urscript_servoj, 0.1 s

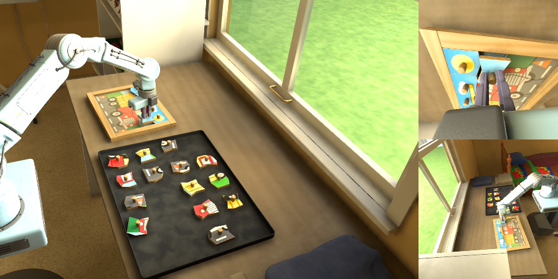R joints -41 59 -21 69 5 66 66, 616 329 816, -1 1 -100, -92 -39 0, 13. Torso joints 469. Base. Camera 254 -912 1689, 37 70 -61, 91 -41 7
servoj([-0.7111, 1.0249, -0.3627, 1.2048, 0.0802, 1.1463, 1.1484])
rq_move(210)
set_torso([0.469])
set_base([0.000, 0.000, 0.0000])

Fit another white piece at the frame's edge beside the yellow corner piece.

servoj([-0.7164, 1.0273, -0.3698, 1.2055, 0.0763, 1.1402, 1.1549])
rq_move(220)
